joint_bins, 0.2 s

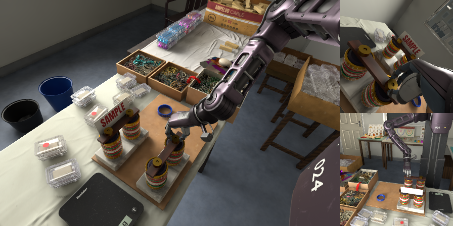R joints 56 68 -119 117 -12 -44 103, 342 -254 171, -1 0 -100, 99 13 -1, 17, tips 13 23 104, 23 54 105, 4 51 105, -9 36 47, -18 35 43. Torso joints 881. Base. Camera 222 108 693, 26 -63 -73, -89 -46 8

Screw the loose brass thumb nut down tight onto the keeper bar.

128 129 128 127 127 130 128 1 128 128 128 128 128 128 128 128 128 128 128 128 128 128 128 128 128 128 128
